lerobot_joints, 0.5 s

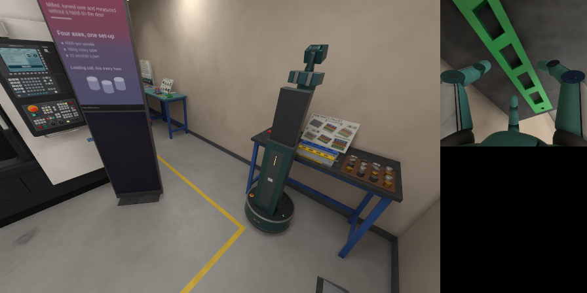R joints -30 41 53 -40 -94 -91, 560 193 39, 0 0 -100, -47 89 0, 92, tips 0 -54 153, 48 28 152, -47 27 153. Torso joints 768. Base. Camera -1334 -395 775, 65 58 -50, 68 -73 4
{"j1.pos": -29.8, "j2.pos": 41.0, "j3.pos": 52.7, "j4.pos": -40.2, "j5.pos": -94.0, "j6.pos": -90.7, "grip.pos": 62, "thumb_x.pos": 0.0, "thumb_y.pos": -54.1, "thumb_z.pos": 152.7, "index_x.pos": 47.7, "index_y.pos": 27.5, "index_z.pos": 152.4, "middle_x.pos": -47.0, "middle_y.pos": 27.2, "middle_z.pos": 152.8, "t1.pos": 768.3, "forward.pos": 0.0, "left.pos": 0.0, "turn_left.pos": 0.0}

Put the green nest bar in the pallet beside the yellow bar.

{"j1.pos": -29.8, "j2.pos": 41.4, "j3.pos": 49.2, "j4.pos": -40.1, "j5.pos": -91.5, "j6.pos": -88.6, "grip.pos": 62, "thumb_x.pos": 0.0, "thumb_y.pos": -53.9, "thumb_z.pos": 152.7, "index_x.pos": 47.8, "index_y.pos": 27.9, "index_z.pos": 152.5, "middle_x.pos": -47.1, "middle_y.pos": 26.9, "middle_z.pos": 152.9, "t1.pos": 768.3, "forward.pos": 0.0, "left.pos": 0.0, "turn_left.pos": 0.0}
